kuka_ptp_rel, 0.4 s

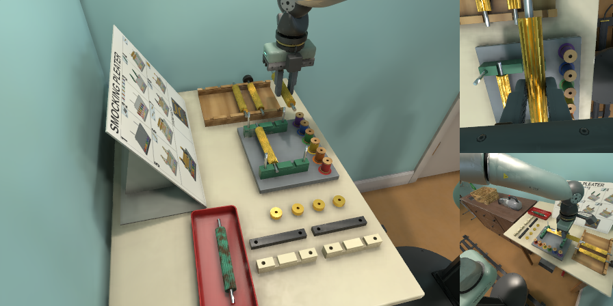R joints 27 34 -19 86 12 62 43, 480 -367 146, 0 0 -100, -100 1 0, 21. Torso joints 459. Camera 761 275 612, -15 -69 -71, -98 22 -1

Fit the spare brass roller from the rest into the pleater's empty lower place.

PTP_REL {A1 -10.02, A2 -5.77, A3 0.49, A4 9.39, A5 -1.81, A6 -4.07, A7 9.36}
GRIP(0.2)
